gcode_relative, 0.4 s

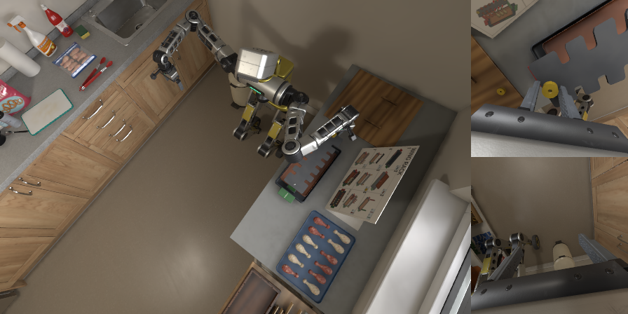R 308 -458 177, 0 0 -100, 0 -100 0, 110. L 40 453 168, 0 0 -100, 73 -68 0, 37. Base. Camera 679 444 1281, -20 -27 -94, -63 77 -9

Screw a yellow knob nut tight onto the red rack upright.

T2 G91 G1 X0.0 Y0.4 Z0.1 A-0.2 B-0.1 C-11.4 S18.0
